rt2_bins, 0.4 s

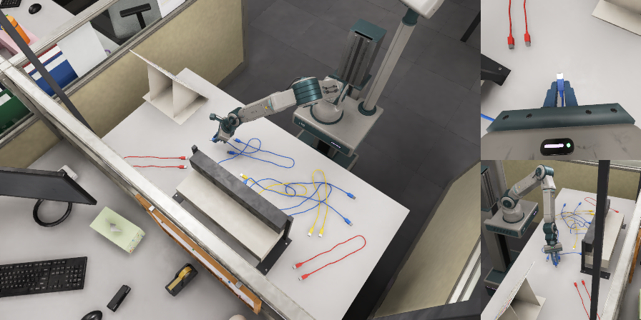R 525 -335 65, 29 -44 -85, -84 -54 -1, 13. Base. Camera 1088 348 1431, -35 -33 -88, -63 77 -4

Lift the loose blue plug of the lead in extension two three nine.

0 115 106 94 129 128 103 255 128 128 128
